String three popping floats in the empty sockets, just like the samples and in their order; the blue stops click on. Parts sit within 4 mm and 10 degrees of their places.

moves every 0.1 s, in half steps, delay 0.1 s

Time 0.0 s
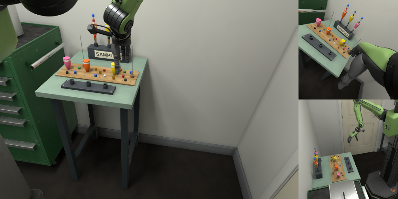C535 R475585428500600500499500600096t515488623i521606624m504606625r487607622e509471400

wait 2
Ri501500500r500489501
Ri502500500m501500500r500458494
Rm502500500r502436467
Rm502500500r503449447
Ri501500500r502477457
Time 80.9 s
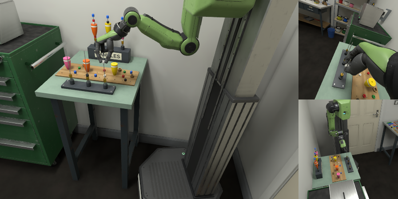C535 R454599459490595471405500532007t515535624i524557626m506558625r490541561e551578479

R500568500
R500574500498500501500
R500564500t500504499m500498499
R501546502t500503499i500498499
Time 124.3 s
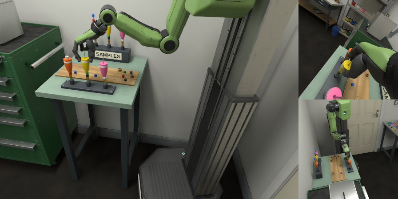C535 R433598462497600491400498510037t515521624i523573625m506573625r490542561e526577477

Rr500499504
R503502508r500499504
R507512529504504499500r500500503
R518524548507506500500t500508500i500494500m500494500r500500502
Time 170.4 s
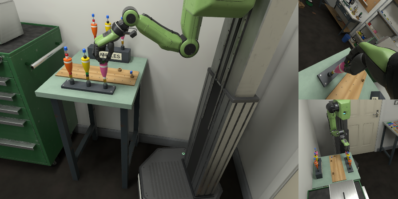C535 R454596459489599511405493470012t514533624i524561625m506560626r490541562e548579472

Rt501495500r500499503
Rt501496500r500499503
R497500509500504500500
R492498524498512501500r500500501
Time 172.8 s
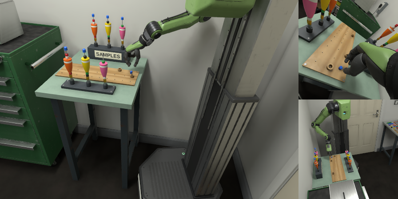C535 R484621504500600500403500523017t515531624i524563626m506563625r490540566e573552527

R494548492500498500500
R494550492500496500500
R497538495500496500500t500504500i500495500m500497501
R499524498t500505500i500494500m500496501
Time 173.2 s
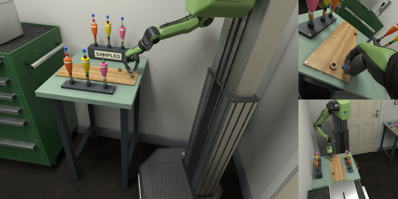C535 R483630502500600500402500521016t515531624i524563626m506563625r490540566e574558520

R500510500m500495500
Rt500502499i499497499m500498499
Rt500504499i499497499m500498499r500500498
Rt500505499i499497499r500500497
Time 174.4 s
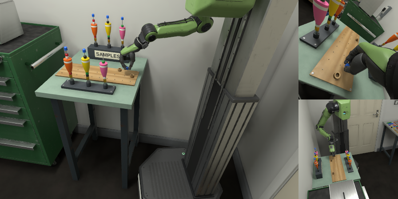C535 R475618492499600501402499519007t515536624i523557626m506559625r490541561e568565511

R454424437500492500500
R454424437500492500500
R453424440499488498500
R453424440499486498500
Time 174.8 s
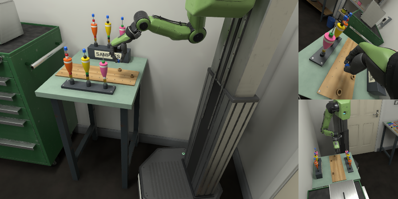C535 R466602479499600502401499513007t515536624i523557626m506559625r490541561e556575496

R454426442499484498500
R456430445497484499500
R461440452497486499500
R472454461497488499500
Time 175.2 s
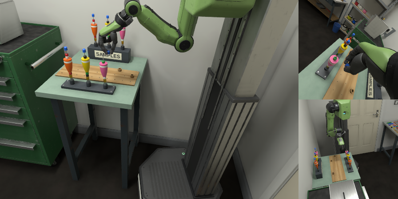C535 R456586467500600501400500502007t515536624i523557626m506559625r490541561e538578481

R486474478
hold
R500500500500500500500
hold
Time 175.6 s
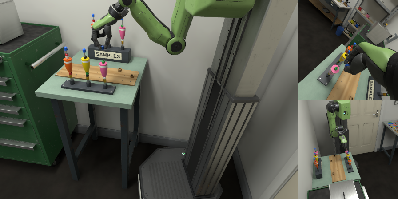C535 R453582463500600500400500498007t515536624i523557626m506559625r490541561e534578478

R499500496500498500500
R502502484501492502500
R502504474501486504500
R503506476499486503500
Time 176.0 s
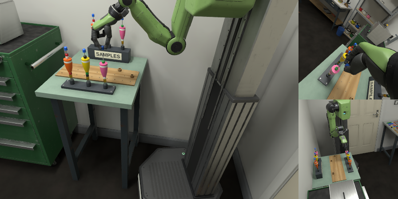C535 R453582462500600500400500495007t515536624i523557626m506559625r490541561e534578476

R502506484501492502500
R500512493500496500500
R501516497t500503499i500498500m500499500r500500499
R500512500t500501500i500499500r500500499
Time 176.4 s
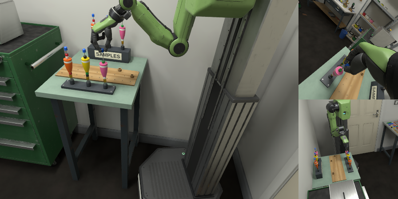C535 R454584458498600500401498488007t515536624i523557625m506559625r490541561e537579473

R501510502t500499500i500501500m500501500r500500501
R500508500t500497500i500503500m500502500r500500501
Rt500497500i500504500m500504500
R500500500t500497500
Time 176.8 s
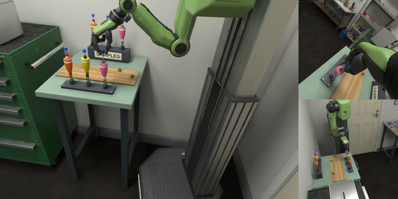C535 R454586459498600500401498488010t515534625i524558626m506560625r490541562e538579473

Ri500503500m500501500r500500501
Rr500499503
R500498500r500499503
R500490500499502498500r500499503
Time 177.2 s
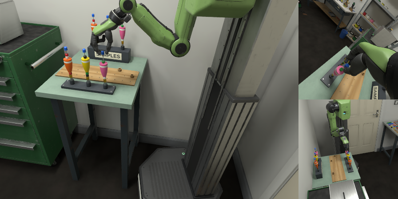C535 R454586459498600500401498488016t515532625i524562626m506562625r490541564e538579473

R500482500499502496500
R498484501r500500501
hold
hold
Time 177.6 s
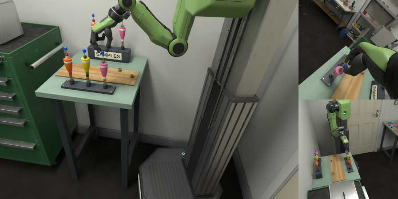C535 R454583459500600500401500489016t515531625i524562626m506562625r490540566e535579473

Rt500505500i500494500m500496500
Rt500506500m500495500
Ri500493500m500495500
Rt500505500i500493500m500495500
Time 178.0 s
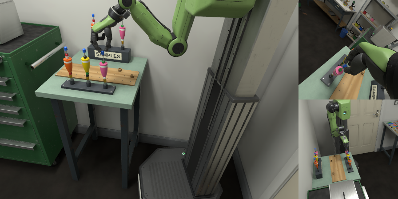C535 R454583459500600500401500489007t515536625i524557626m506558625r490540566e535579473

Rt500505500i500494500m500495500
Rt500505500i500495499m500495500
Rt500503499m500499499
Rt501507497i499496498m500497498r500500499
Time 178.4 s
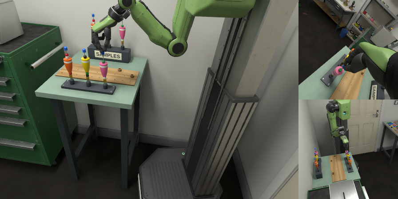C535 R454583459500600500401500489000t515539625i524551626m506554626r490540566e535579473

R500502500t501508497m500496497r500500497
R500508500i499495498
R500514500r500500497
R502522499r500500497
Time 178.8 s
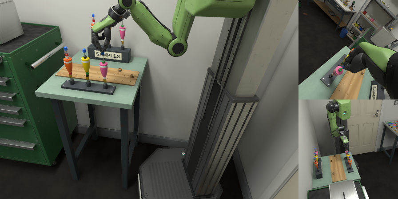C535 R454583459500600500401500489000t515541624i525550625m506554625r490540563e535579473

R502528499i498495499
R501532502r500501498
R501534502r500501498
R501536502t501506498
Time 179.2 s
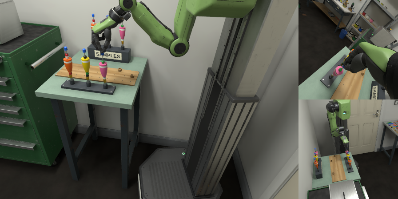C535 R454584458498600500401498489000t515542624i525550626m506554625r490541560e536579473

Rr500501499
hold
hold
R501524504t501505499i498498499m500498500r500500501
R501514504500502493500t501499500i500504500m500502500r500499503
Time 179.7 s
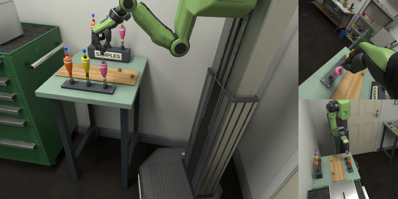C535 R454584458498600500401498489000t515542624i524550625m506554625r490542559e536579473

R501506504t500492500i500510500m500507500r500499505
R499498503t500490500i500513500m500509500r500499506
R501496502t501489501i500512499m500508501
Rt500495501i500508500m500504501
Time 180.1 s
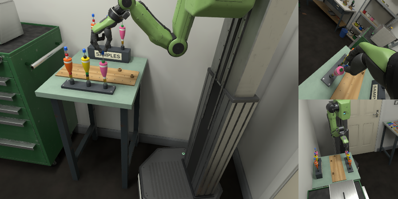C535 R454583459501600500401501490013t515533624i524560625m506562625r490540565e535579473

R502506499i500502500m500501500
R500514500m500499500
R500516500
R500514500
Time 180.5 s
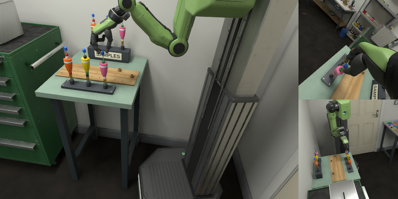C535 R454585459501600500401500490016t515531625i524563625m506562625r490541566e536579473

hold
hold
hold
Rt500506500i500495500m500495500
hold
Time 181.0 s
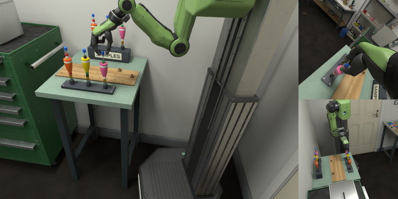C535 R454586459500600500401500490014t515532625i524562625m506561625r490541566e537579473

Rt500506500i500495500m500495500
Rt500502500i500495500m500495500
Rt501503499i500499499m500499499
Rt501508497i499498498m500498498r500500498
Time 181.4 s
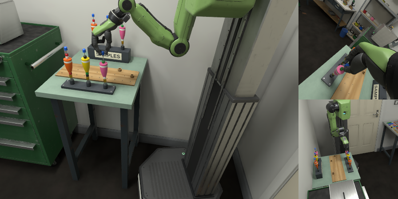C535 R454586459500600500401500490007t515534625i524557626m506557626r490541566e537579473

R500500500i499499499r500500497
R500496500i499496499m500497499
R500488500m500496499r500500497
R500480500
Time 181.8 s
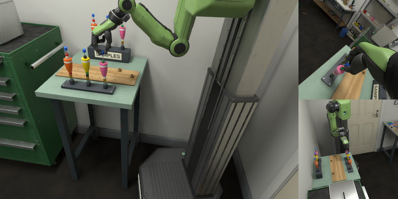C535 R454585459500600500401500490006t515537624i524558625m506557625r490541563e536579473

R500482500r500500497
hold
R500496500
R500498500r500501499
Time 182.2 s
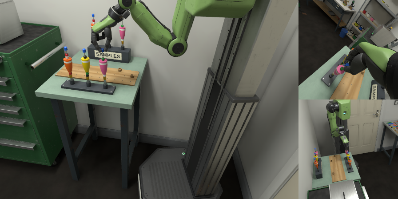C535 R454583459500600500401500490006t515536624i524558625m506557625r490541560e535579473

hold
hold
R500504500
R501510497500498500500
R501514497
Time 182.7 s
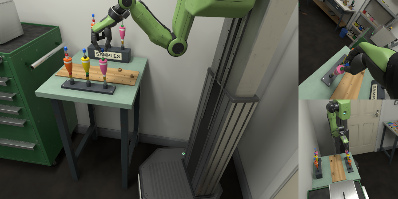C535 R454584459500600500401500489006t515536624i524558625m506557625r490542559e535579473

R500514500t500506499m500497499
R500512500t500503499i500498499m500499499
R500508500t500500499i500501500m500501500
Rt500499500i500502500m500502500
